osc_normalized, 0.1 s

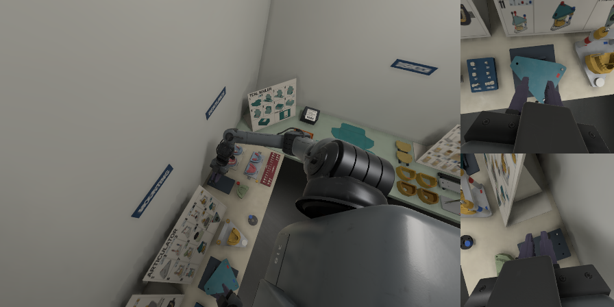R 393 -286 176, 9 52 -85, 98 -18 0, 14. L 129 148 146, 41 -11 -91, -26 -96 0, 32. Base. Camera 188 -59 1019, 21 -43 -88, -90 -43 0

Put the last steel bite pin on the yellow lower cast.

[0.106, -0.005, -0.035, 0.000, 0.000, 0.000, 0.69, 0.000, 0.000, 0.000, 0.000, 0.000, 0.000, 0.32, 0.000, 0.000, 0.000]
